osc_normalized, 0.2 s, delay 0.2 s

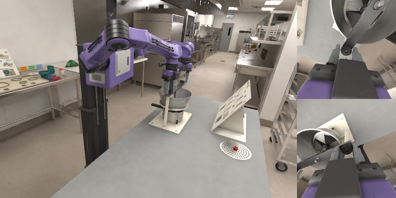R 457 -81 243, 0 0 -100, -39 -92 0, 42. L 493 166 243, 0 0 -100, -98 -21 0, 41. Base. Camera 642 -986 567, -29 88 -38, 94 34 6

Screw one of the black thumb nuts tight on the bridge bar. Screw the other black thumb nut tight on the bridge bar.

[0.000, 0.000, 0.000, 0.000, 0.000, -0.692, 0.46, -0.002, -0.001, 0.003, 0.001, 0.001, -0.697, 0.43, 0.000, 0.000, 0.000]
